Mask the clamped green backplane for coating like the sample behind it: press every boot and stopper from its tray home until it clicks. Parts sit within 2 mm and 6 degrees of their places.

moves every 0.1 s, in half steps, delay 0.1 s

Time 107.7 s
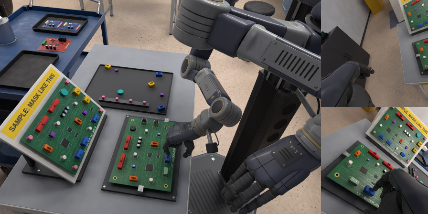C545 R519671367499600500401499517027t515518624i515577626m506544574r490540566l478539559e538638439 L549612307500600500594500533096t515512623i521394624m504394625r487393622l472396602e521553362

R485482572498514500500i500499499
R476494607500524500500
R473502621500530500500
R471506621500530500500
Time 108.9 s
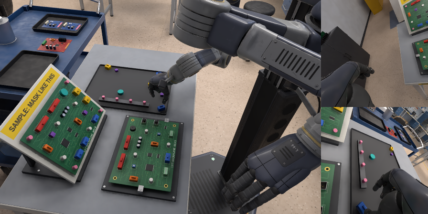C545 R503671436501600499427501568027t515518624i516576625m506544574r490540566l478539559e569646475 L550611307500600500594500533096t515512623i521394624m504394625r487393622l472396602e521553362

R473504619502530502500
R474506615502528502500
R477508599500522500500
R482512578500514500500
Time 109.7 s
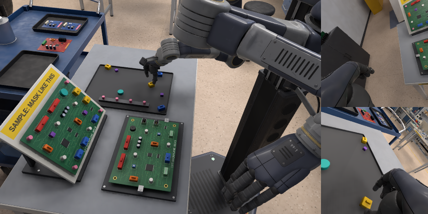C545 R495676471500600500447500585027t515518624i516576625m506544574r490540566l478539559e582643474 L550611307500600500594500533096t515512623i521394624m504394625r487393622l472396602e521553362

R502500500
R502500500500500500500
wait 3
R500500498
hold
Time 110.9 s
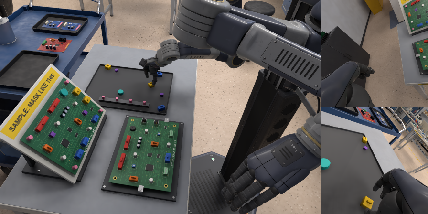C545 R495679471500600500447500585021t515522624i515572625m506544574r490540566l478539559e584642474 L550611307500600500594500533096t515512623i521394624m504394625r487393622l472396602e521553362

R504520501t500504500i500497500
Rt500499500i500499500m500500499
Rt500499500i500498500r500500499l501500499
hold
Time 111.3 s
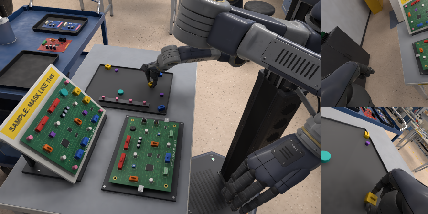C545 R496683471500600500447500585011t515528624i515565626m506544574r490540566l478539559e585642474 L550611307500600500594500533096t515512623i521394624m504394625r487393622l472396602e521553362

Rt500501500m500500499
R502500500t500505500i500497500m500500501r500500501l500500501
hold
Rt500501500m500500501
Ri500498499m500500499r500500499
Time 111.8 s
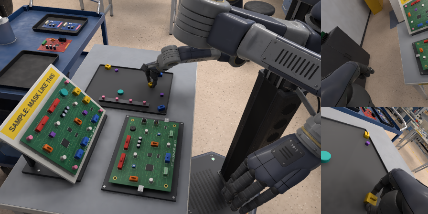C545 R496683471500600500447500585009t515529625i515563626m506543574r490540566l479539559e585642474 L550611307500600500594500533096t515512623i521394624m504394625r487393622l472396602e521553362

Rl500500499
hold
R500494502
R500486500500498500500m500500499
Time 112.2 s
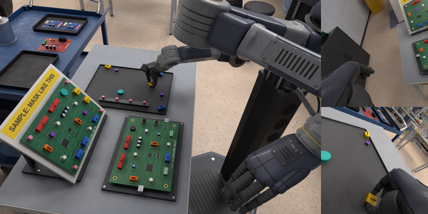C545 R496682471500600500447500585010t515528625i515562625m506544573r490540565l479539559e585642474 L550611307500600500594500533096t515512623i521394624m504394625r487393622l472396602e521553362

R501470496500496500500
R501456486500490500500
R498452451500474500500
R494456411500460500500r500501499
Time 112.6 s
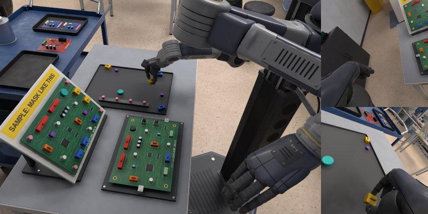C545 R496675468500600500442500581010t515528625i515562625m506544572r490540565l479539559e584642474 L550611307500600500594500533096t515512623i521394624m504394625r487393622l472396602e521553362

R491470388500452500500
R490484380500450500500
R491490378500450500500
R491490378500450500500
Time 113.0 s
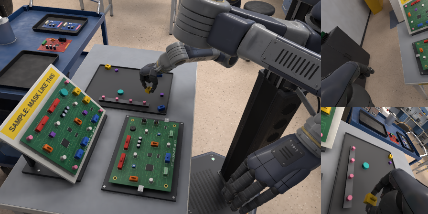C545 R493670440500600501414499551010t515528625i515562625m506544572r490541564l479539558e572645475 L550611307500600500594500533096t515512623i521394624m504394625r487393622l472396602e521553362

R491488378498452500500
R492490382498454500500
R494500401498464500500
R495512423498476500500
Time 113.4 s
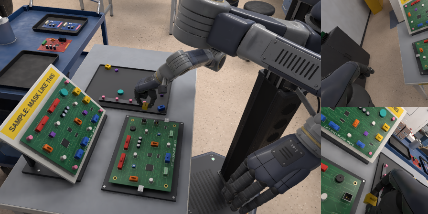C545 R491668417500600501403500523010t515528625i515562625m506544572r490541564l479539558e561646471 L550611307500600500594500533096t515512623i521394624m504394625r487393622l472396602e521553362

R497522456498488500500
R499524484498494500500
R503516496
hold
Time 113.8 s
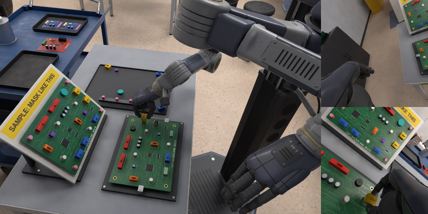C545 R490673409500600500401500514010t515528625i515562625m506544572r490541564l479539558e556646468 L550611307500600500594500533096t515512623i521394624m504394625r487393622l472396602e521553362

R502500502
hold
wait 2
R502500502500504502500
R501500504500506502500
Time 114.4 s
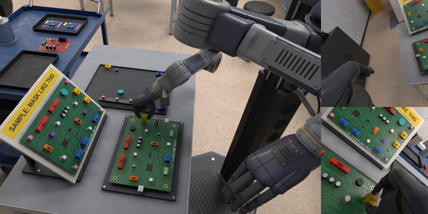C545 R490673409500600500401500515010t515528625i515562625m506544572r490541564l479539558e557646468 L550611307500600500594500533096t515512623i521394624m504394625r487393622l472396602e521553362

R501506504
R502510502500502500500
R502512500
R502510500
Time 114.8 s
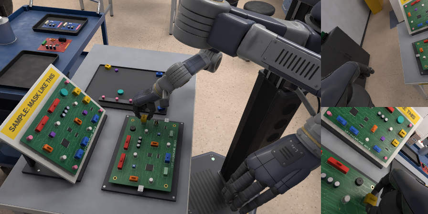C545 R490674409500600500402500518010t515528625i515562625m506544572r490541564l479539558e557646468 L550611307500600500594500533096t515512623i521394624m504394625r487393622l472396602e521553362

R502508502
R500506502
hold
R502500500
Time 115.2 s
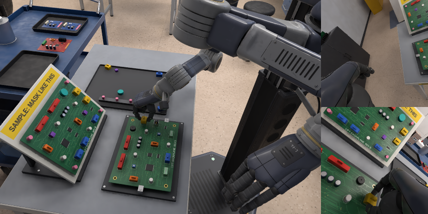C545 R490676409500600500402500518010t515528625i515562625m506544572r490541564l479539558e557646469 L550611307500600500594500533096t515512623i521394624m504394625r487393622l472396602e521553362

hold
hold
R502504502
R502508502t500501500i500499500
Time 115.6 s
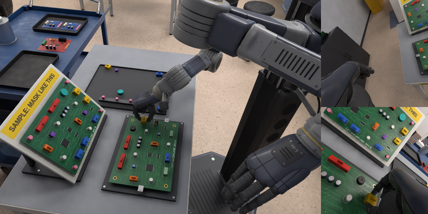C545 R490676409500600500402500518010t515528625i515562625m506544572r490541564l479539558e558646469 L550611307500600500594500533096t515512623i521394624m504394625r487393622l472396602e521553362

R502506502t500499500i500501500
R502498502t500498500i500502500
R502482502t500496500i500504500
R502468500t500495500i500505500
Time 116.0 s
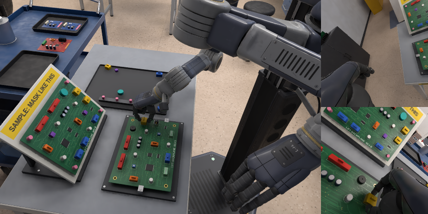C545 R490677409500600500402500518012t515526625i516563625m506544572r490541564l479539558e558646469 L550611307500600500594500533096t515512623i521394624m504394625r487393622l472396602e521553362

R504468499t500498500i499505500m500500501r500500501
R510478500l500500501
R527488499t500501500m500500502r500500502
R539498498i500501500m500500501
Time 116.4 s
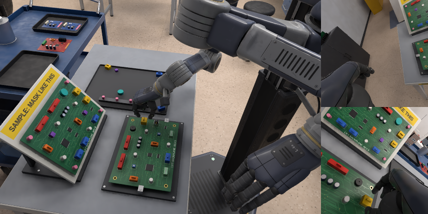C545 R491671409500600500402500518018t515523625i515568625m506544573r490541565l478539559e557646468 L550612307500600500594500533096t515512623i521394624m504394625r487393622l472396602e521553362

R529506498
R512516500
R502520502
R502524502
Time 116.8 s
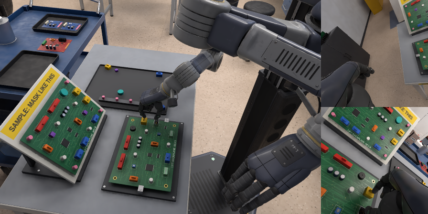C545 R496672408499600500402499518017t515524625i515568625m506544574r490541566l478539559e559646470 L550611307500600500594500533096t515512623i521394624m504394625r487393622l472396602e521553362

R504524501
R506520501i500503501
R506504501i500504502
R503488505
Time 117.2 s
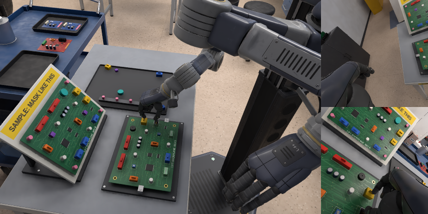C545 R496673408497600500402498518017t515524625i515567625m506544574r490541566l478539559e559646470 L550611307500600500594500533096t515512623i521394624m504394625r487393622l472396602e521553362

R503478517i500503501
R504472538i500500499
R511484576500496500500i500499499
R514496611500494500500
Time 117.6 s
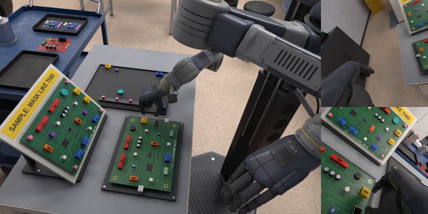C545 R496669412500600500402500518018t515524625i515571626m506544574r490541566l478539559e561646471 L549612307500600500594500533096t515512623i521394624m504394625r487393622l472396602e521553362

R514504628500494500500
R514506628500494500500
R513508625500494502500
R513508625500494502500
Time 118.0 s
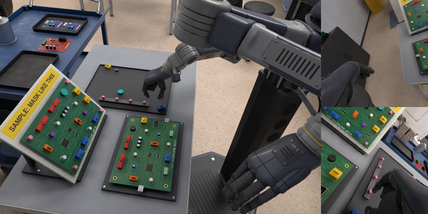C545 R499669437500600500401500513018t515524625i515570625m506544574r490541566l478539559e585641481 L550611307500600500594500533096t515512623i521394624m504394625r487393622l472396602e521553362

R513506625502494500500
R515506626502494500500
R515508626500494500500
R514508621500494500500
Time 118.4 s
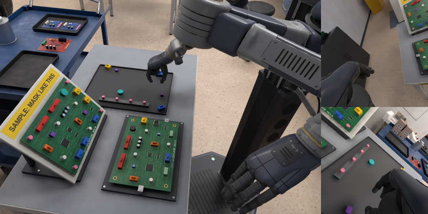C545 R503671468500600500400500508018t515524625i515570625m506544574r490541566l478539559e606628485 L550611307500600500594500533096t515512623i521394624m504394625r487393622l472396602e521553362

R511510604
R508512581500498502500
R506516552
R505518527
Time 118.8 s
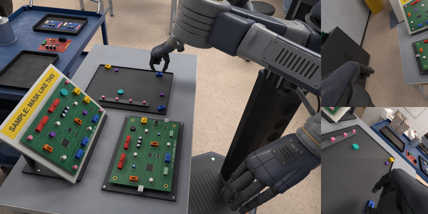C545 R504674489500600499400500505018t515524625i515570625m506544574r490541566l478539559e609623490 L550611307500600500594500533096t515512623i521394624m504394625r487393622l472396602e521553362

R504512511
R504504503502500500500
hold
hold
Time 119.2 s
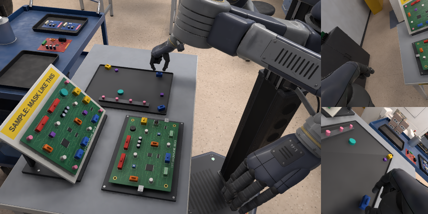C545 R505676491499600500400499504018t515524625i515570625m506544574r490541566l478539559e609623490 L550611307500600500594500533096t515512623i521394624m504394625r487393622l472396602e521553362

R502500498t500496500i499504500
R503502496t500495500i499505500
R503518496i500505500
R502534498
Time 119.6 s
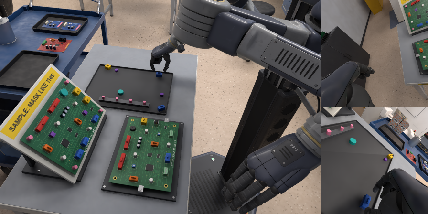C545 R505678490500600500400500505025t515520625i515574625m506544574r490541566l478539559e609623490 L550611307500600500594500533096t515512623i521394624m504394625r487393622l472396602e521553362

R502530500
R502520500
R502510500
hold
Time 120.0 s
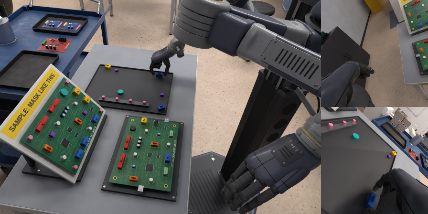C545 R505683490500600500400500505026t515519625i515576625m506544574r490541566l478539559e609624489 L550611307500600500594500533096t515512623i521394624m504394625r487393622l472396602e521553362

hold
Rt501506500i500496500
Rt501507500i500490500
Rt500507500i500490500
Rt500505500i500495500
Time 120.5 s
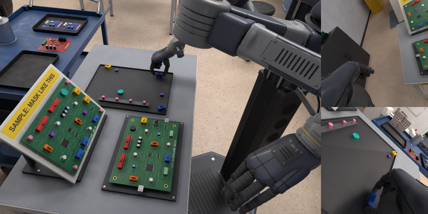C545 R505683490500600500400500505016t515525625i515568626m506544574r490541566l478539559e609624489 L550611307500600500594500533096t515512623i521394624m504394625r487393622l472396602e521553362

Rt500502499i500500499
Rt500501499m500500499r500500499l501500499
hold
Ri500499500
Rm500500499r500500499
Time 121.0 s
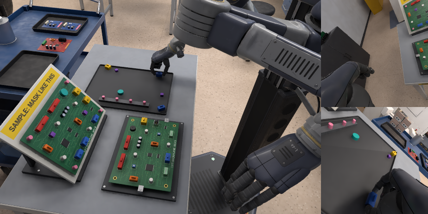C545 R505683490500600500400499505016t515525624i515569625m506544573r490541565l479539559e609624489 L550611307500600500594500533096t515512623i521394624m504394625r487393622l472396602e521553362

hold
hold
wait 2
R502494500
R502486500
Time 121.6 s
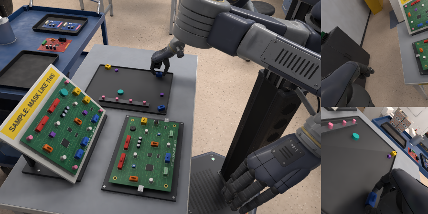C545 R505682490499600500400499505016t515525624i515569625m506544572r490541565l479539558e609623489 L550611307500600500594500533096t515512623i521394624m504394625r487393622l472396602e521553362

R503472496500496500500
R503460486500490500500
R508454453500474500500
R511456417500458500500
